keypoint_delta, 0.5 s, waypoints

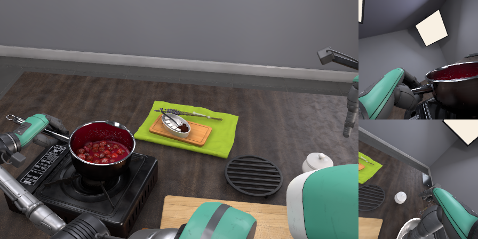R 403 481 680, 0 100 0, 44 0 90, 96, tips 15 -12 123, 21 106 124, 4 106 125, -13 107 122, -28 104 102. L -286 658 795, 54 70 47, -26 67 -70, 0, tips 15 -41 122, 22 -50 124, 5 -47 122, -12 -48 122, -27 -49 109. Camera 831, 2 59 80, 100 -4 0

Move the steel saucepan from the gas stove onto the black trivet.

R501500499499500500499500500 L496484500507497497506497497t504471485i497517492m499503499r500500500l500502500
